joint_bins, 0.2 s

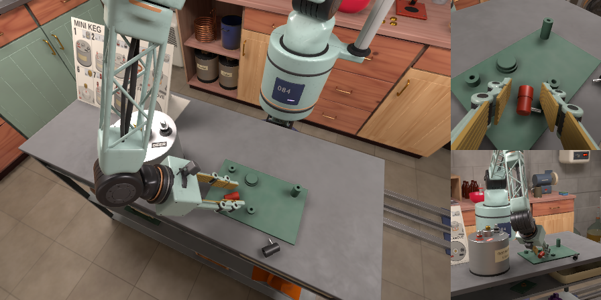R joints 15 59 91 27 73 18, 696 -31 40, -46 57 -67, 78 62 -1, 52. Torso joints 153. Camera 960 50 671, -53 -22 -82, -40 92 1

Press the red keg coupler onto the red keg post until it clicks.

128 128 128 128 128 128 23 128
